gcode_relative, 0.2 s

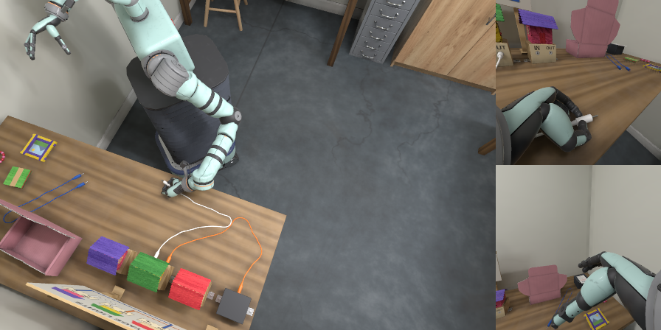R 355 69 443, 20 75 -63, 96 -4 26, 81, tips 13 -10 103, 18 89 104, 3 90 105. L 232 449 3, 28 -72 -64, -89 -44 11, 3, tips 15 -26 91, 16 -45 93, 5 -38 53. Base. Camera 134 970 1210, -18 -34 -92, -89 46 0

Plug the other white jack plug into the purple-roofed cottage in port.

T1 G91 G1 X-0.3 Y-0.1 Z0.3
T2 G91 G1 X-0.3 Y-1.1 Z-3.5 A-0.1 B0.0 C-0.3 S0.0
T2 M100 (thumb) -0.8 9.6 4.7
T2 M100 (index) -2.5 -11.2 7.5
